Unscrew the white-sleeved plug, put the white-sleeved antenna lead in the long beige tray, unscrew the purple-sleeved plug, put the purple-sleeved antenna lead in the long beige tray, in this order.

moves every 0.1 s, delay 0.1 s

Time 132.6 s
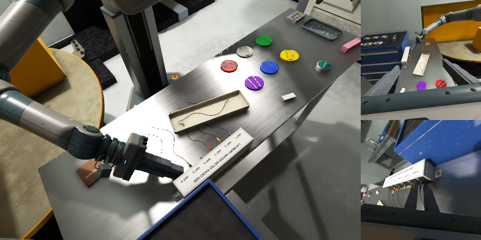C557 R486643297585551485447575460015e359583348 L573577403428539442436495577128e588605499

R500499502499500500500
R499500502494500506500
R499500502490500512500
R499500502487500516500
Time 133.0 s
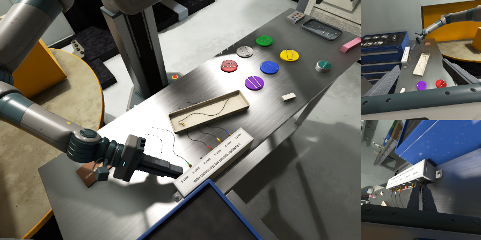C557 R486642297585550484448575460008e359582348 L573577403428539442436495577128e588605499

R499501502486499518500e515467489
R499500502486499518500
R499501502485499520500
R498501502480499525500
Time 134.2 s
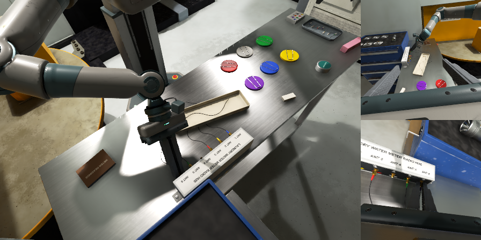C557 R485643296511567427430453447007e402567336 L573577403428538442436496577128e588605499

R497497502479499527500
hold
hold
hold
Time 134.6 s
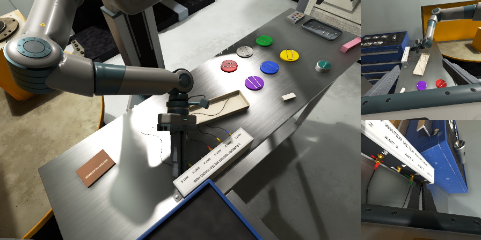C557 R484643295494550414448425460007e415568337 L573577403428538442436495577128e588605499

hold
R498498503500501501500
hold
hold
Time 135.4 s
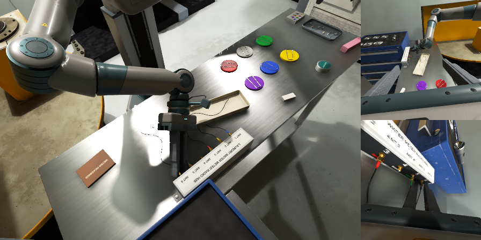C557 R484643296494551414448425459015e415568337 L573577403428538442436495577128e588605499

R501502501531500461500e422497499
R502501502539500452500
R503499503542500447500
R503496504544500445500e405509517
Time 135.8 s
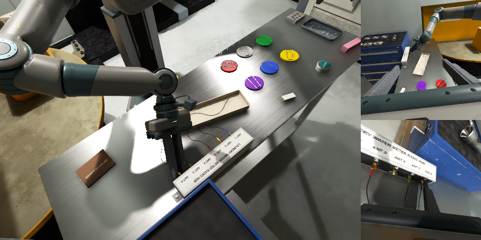C557 R485644296514571431428459444015e395567337 L573577403428538442436495577128e588605499

R503493503537500451500e427509517
R502491501530500460500
R503492501523500468500
R502494501519500474500
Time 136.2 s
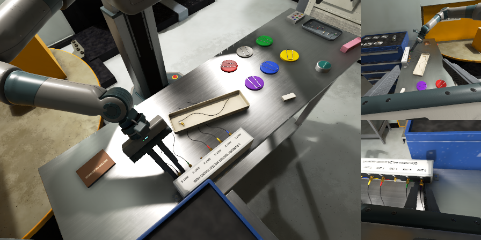C557 R486644297553575461423524441015e370569342 L573577403428539442436496577128e588605499

R501495501518500476500
R501496501517500478500e485514507
R500496500516501479500e488523507
R501496500515501480500
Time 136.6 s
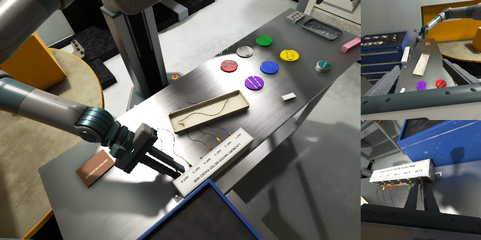C557 R486643297572565476434555449015e363572345 L573577403428539442436495577128e588605499

R500496500514501481500
R500497500511501484500
R500497501508500488485
R500497501
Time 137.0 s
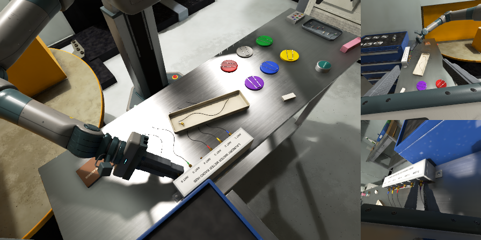C557 R486643297584552484446574459015e359581348 L573577403428539442436495577128e588605499

R500497502501500498500
R500499501497500504500
R499500501493500509500
R499500501489500513500e510473491
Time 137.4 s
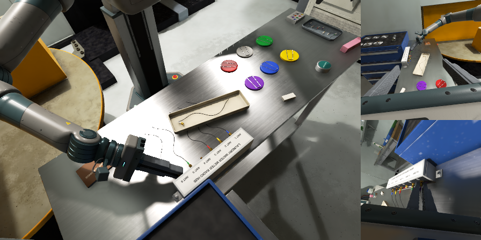C557 R486643297586550485449576461008e359581348 L573577403428539442436495577128e588605499

R499500501487500516500
R499500501486500518500
R499500501485500518500e515478492
R499501501483499521500
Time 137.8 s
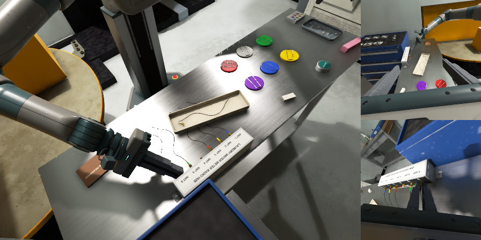C557 R486643297576561478437561452008e362572345 L573577403428539442436495577128e588605499

R498501501479499526500
R498501500475499531500e533489488
R498501500471499536500e547487485
R497501499466499543500e567483482
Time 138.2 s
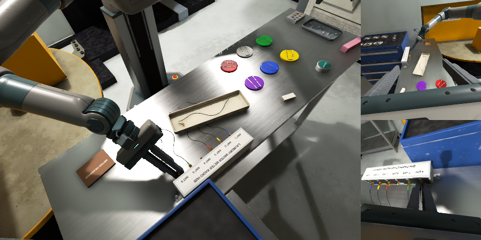C557 R486643297556574462424528442008e370569342 L573577403428539442436495577128e588605499

R497500499461499549500
R496499499458499552500e603489486
R496497500459499552500e607494493
R497497501465499545500e597501500
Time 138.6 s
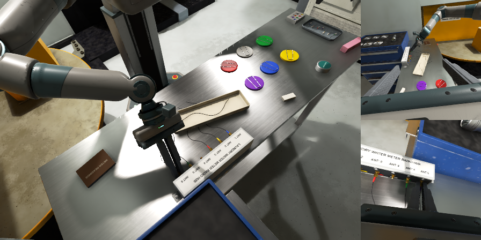C557 R485643296517571432426464444008e398564337 L573577403428538442436495577128e588605499

R497496502472499536500
R498497502482500523500
hold
hold
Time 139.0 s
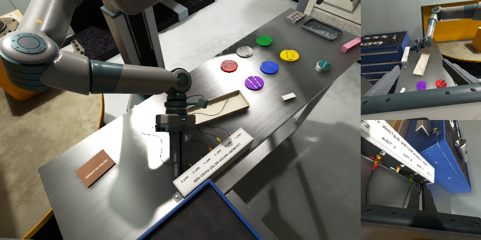C557 R484643295494551414447425460007e416566337 L573577403428538442436495577128e588605499

hold
R499498503500500501500
hold
R499498503501500500510
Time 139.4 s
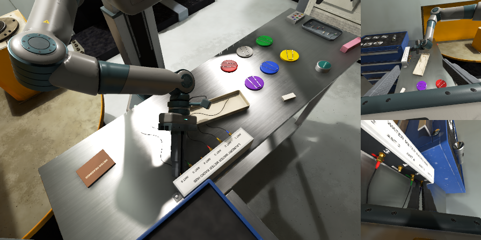C557 R484643295493549413449423461007e417566337 L573577403428539442436495577128e588605499

R500498502502500498508
R500499502506500493500
R501502501514500484500
R501503501523500473500e444496496
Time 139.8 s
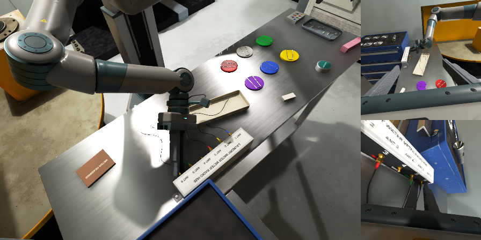C557 R484642296495552415446427459015e416566337 L573577403428538442436496577128e588605499

R501503502533500460500
R502501503539500451500e401500504
R502499504543500446500e395513512
R503496505543499445500e402519518
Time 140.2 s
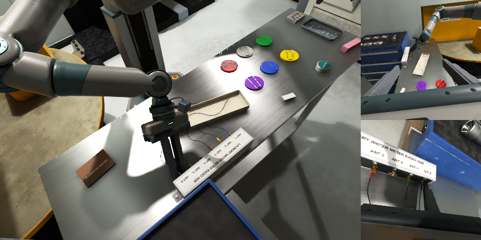C557 R485645296525576440423478441015e387566338 L573577403428538442436496577128e588605499

R503493503537499452500
R502492501529500461500
R503492500522500469500
R502494501519500474500
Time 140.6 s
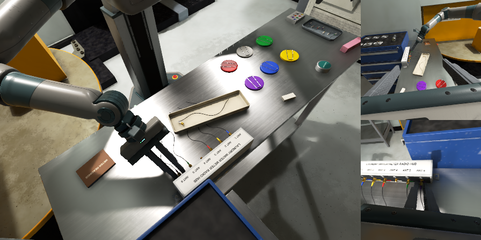C557 R486644297560573466426535443015e367570343 L573577403428539442436495577128e588605499

R501495501518500476500
R500495501517500477500e485514507
R500496500516501479500e487525508
R501496500515501480500e489534509
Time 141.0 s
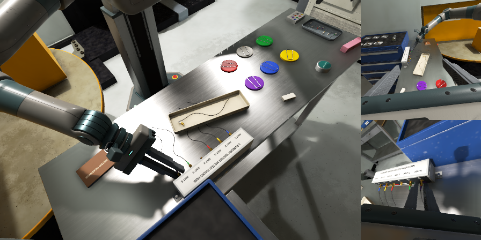C557 R486643298575563478436559450015e362572345 L573577403428539442436495577128e588605499

R500497500514501482500
R500497500511501485500
R500496500507500489485
hold
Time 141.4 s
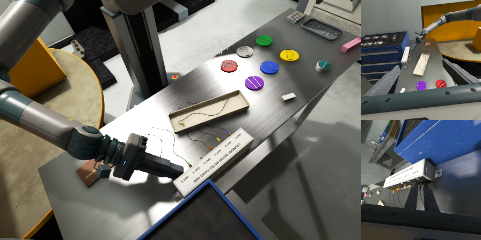C557 R486643297585551485448576460014e359582348 L573577403428539442436495577128e588605499

R500499501500500499500
R500499501496500505500
R499500501492500510500
R499500501488500514500
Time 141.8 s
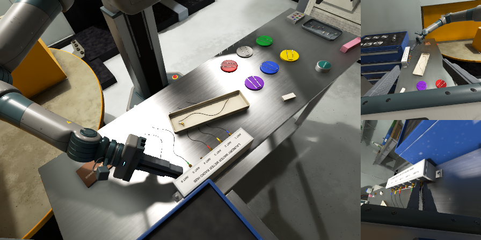C557 R486643297585550485449576460008e358584349 L573577403428539442436495577128e588605499

R499500501487500516500
R499500501486500517500e515468490
R499500501485500518500
R499501501482499522500
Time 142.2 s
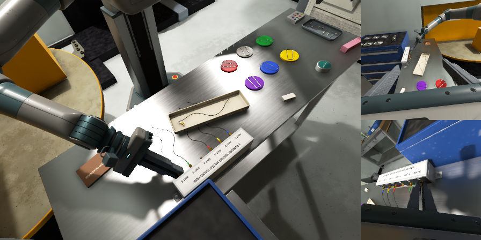C557 R486643297575562477436560451008e361575346 L573577403428538442436495577128e588605499

R498501501478499527500
R498501500474499532500
R498501500470500537500e552486484
R497501499465500544500
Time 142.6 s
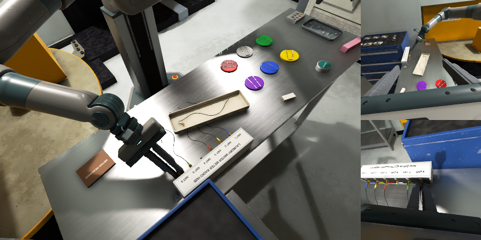C557 R486643296551575458422520440008e371569342 L573577403428539442436495577128e588605499

R497500499461499550500e591484482
R496499499458499553500
R496497500460499551500
R497497501466499544500e595502501
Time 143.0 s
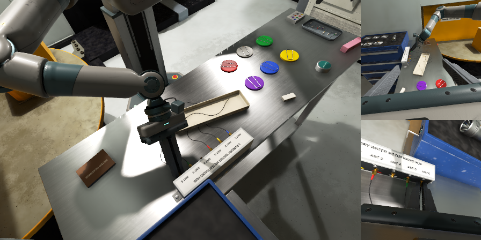C557 R485643296515570430427461444008e391565337 L573577403428538442436495577128e588606499

R497497502474499534500
R498497502
R498498503492500511500
hold
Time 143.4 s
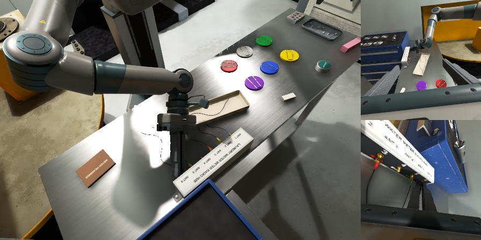C557 R484643295494550414448425460007e416566337 L573577403428538442436495577128e588605499

R498498503499500502500
hold
R499498503
R499498503501500500510
R500498502503500497508
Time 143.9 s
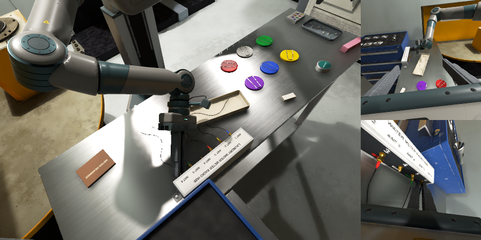C557 R484643295493549413449423461007e417566337 L573577403428538442436495577128e588605499

R501499502507500492500
R501502501516500481500
R501503501525500470500
R501503502534500458500e413498499
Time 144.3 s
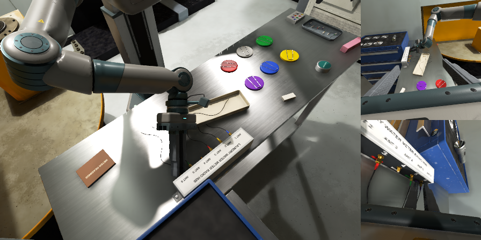C557 R485643296499557418441433455015e408565337 L573577403428538442436495577128e588605499

R502501503540500450500
R503499505544500446500e396516514
R503496505543499446500
R502493502535500454500
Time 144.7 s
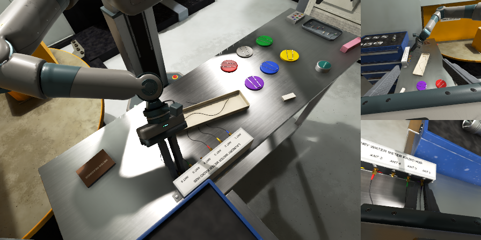C557 R485645297533578446421491439015e378568340 L573577403428538442436495577128e588605499

R501491500527500462500
R502492500522500469500
R502494501519500473500
R501495501518500476500
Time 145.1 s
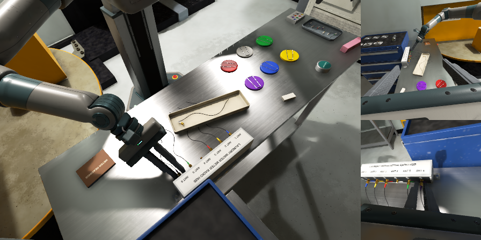C557 R486644297564571469428541444015e364572344 L573577403428539442436495577128e588605499

R500496500517501478500e486518507
R501496500516501479500e487526508
R501497500515501480500e490538509
R501496500513500482500
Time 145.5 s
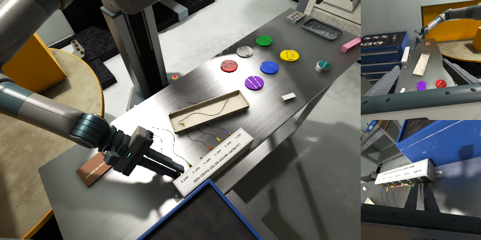C557 R486643297577560479438563453015e361575346 L573577403428539442436495577128e588605499

R500496500510500486485
R499496501506500491500
hold
R499498501498500501500
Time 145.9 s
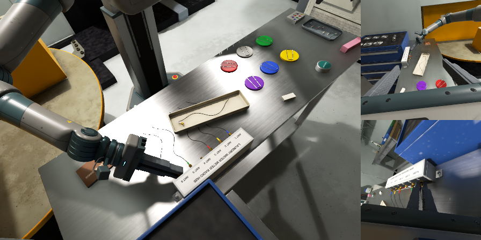C557 R487643297586548486450578462008e358585349 L573577403428539442436495577128e588605499

R499499501494500507500
R499499501490500512500
R499500501487500516500
R499500501486500517500e515466489
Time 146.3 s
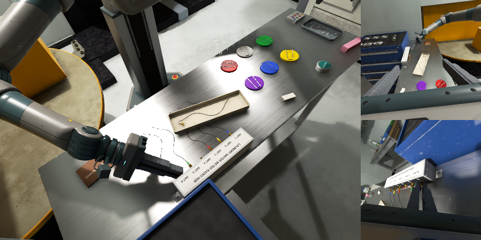C557 R486643297583554483445571457008e360579347 L573577403428539442436496577128e588605499

R498500501486500518500
R498500501485499519500
R498501501480499524500
R498501501476499530500e529490489
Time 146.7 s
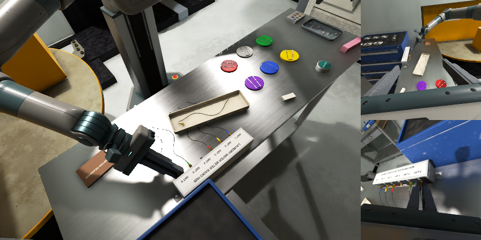C557 R486643297570566474432552448008e364572345 L573577403428539442436495577128e588605499

R497500500472500534500e541488486
R497501500467499541500e562483482
R497500499462499547500
R496499499459499552500
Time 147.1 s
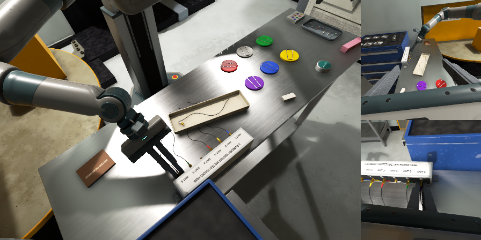C557 R486643296547576455421513440008e373569341 L573577403428539442436495577128e588605499

R496498499458499553500e608494491
R496497500463499548500e601499497
R497497501469499540500
R497497502479500527500
